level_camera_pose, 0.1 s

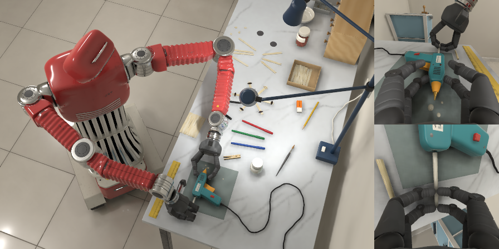R -17 1756 603, 41 90 -15, 84 -43 -32, 1, tips 18 -9 131, 18 8 131, -18 8 130, -18 -9 131. L 41 1733 767, -28 26 -92, -96 0 29, 44, tips 18 30 147, 18 -30 147, -18 -21 146, -18 22 146. Camera 1767, -1 86 50, 100 1 0
R496939401541590485584457468001t500500500i500500500m500500500r500500500 L510933442472526408404500529044t500500500i500500500m500500500r500500500

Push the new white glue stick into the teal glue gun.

R496939402541590485584457468000t500519485i500472476m500472477r500529475 Lm500518494r500482494
